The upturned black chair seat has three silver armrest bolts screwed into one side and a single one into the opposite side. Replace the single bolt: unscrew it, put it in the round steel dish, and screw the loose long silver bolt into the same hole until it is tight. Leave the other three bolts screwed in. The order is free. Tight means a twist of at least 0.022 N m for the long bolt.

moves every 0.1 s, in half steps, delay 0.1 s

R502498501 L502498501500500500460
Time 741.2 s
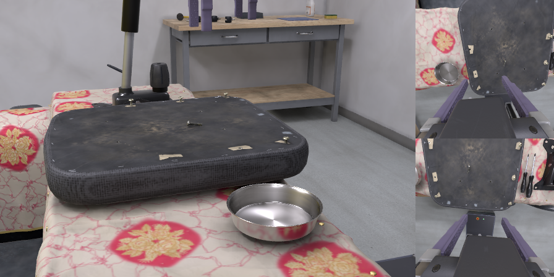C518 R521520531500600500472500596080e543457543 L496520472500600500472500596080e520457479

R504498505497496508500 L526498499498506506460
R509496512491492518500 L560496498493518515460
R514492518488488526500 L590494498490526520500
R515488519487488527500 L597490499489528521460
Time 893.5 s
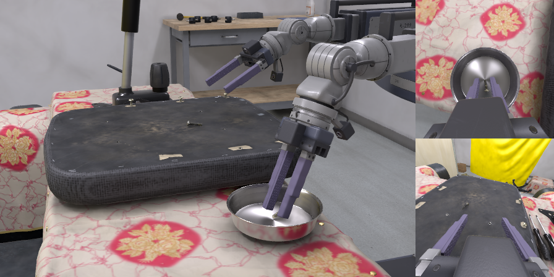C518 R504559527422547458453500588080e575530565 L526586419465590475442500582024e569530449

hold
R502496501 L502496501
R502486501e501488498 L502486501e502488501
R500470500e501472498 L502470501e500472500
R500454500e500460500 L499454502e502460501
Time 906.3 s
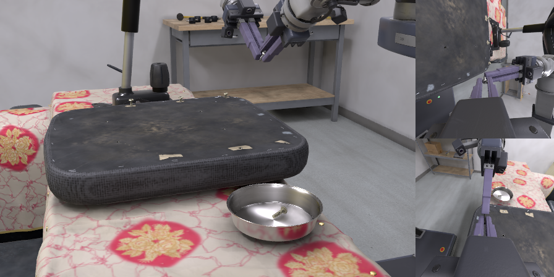C518 R528538502528560425406500466004e534500558 L529536500472557577480418554012e569500464

hold
hold
hold
hold
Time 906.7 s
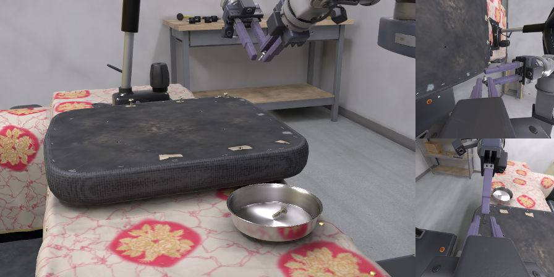C518 R528538502527560425406500466022e534500558 L529536500472557577480418554012e569500464

R498496509501504498500 L502498494500498497500
R497496528500510493500 L507500478502494491500
R497500540506518489500 L513508467501488483500
R500516536513524490500 L511522473495484476500
R504526528520528490500 L506532482488482473500
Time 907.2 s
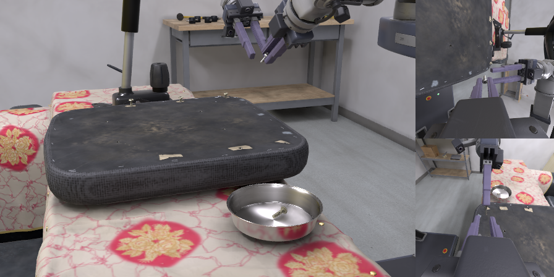C518 R527538508524561424403506475022e537500564 L531538495472560575470420552012e570500461

R505532524522528491500 L504538485486482472500
R502532524522530491500 L504538485483482472500
R501530526523530493500 L503538482482480474500
R502528527522530494500 L506534482482480474500
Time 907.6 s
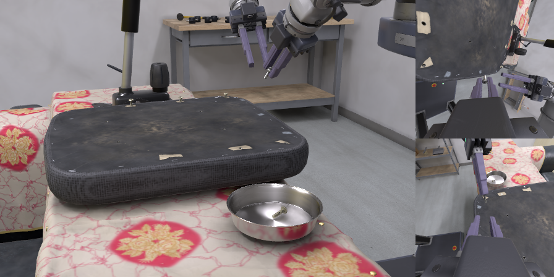C518 R528545513513571431401515497022e544500565 L531545491476572565448434554012e568500464

R502528527521532496500 L507534480482478474500
R502524527520534497500 L505532481481478475500
R501522528518534496500 L506530479481478478500
R500520530517534498500 L507526478481476478500
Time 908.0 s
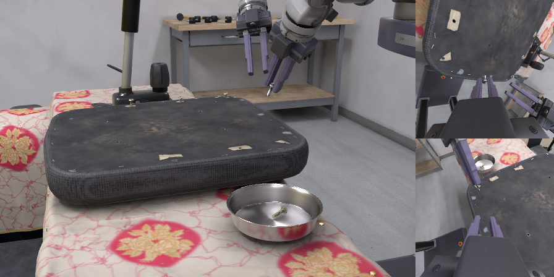C518 R528550518500580440404517523022e552500565 L532552487481584551429452552012e566500467

R498518529516534499500 L508524476480476480500
R498516529514536501500 L508524476480476480500
R499512532514536501500 L508520476479474481500
R499510532512536501500 L508518473479474481500
